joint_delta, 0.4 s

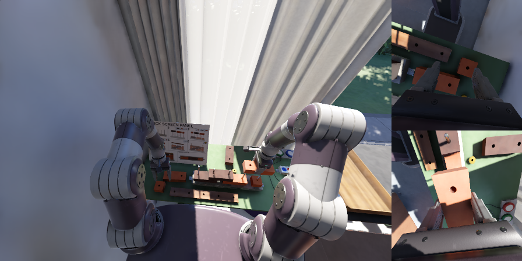R joints 14 21 19 114 0 26 75, 389 -270 233, 0 0 -100, 100 3 0, 55. L joints 10 27 45 93 1 38 -2, 312 230 139, -37 -8 -93, -17 98 -2, 68. Torso joints 814. Base. Camera 21 8 888, 66 8 -74, 12 -99 0

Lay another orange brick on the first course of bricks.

R499498499501495501506490 L540611526427392432471500 B500500500
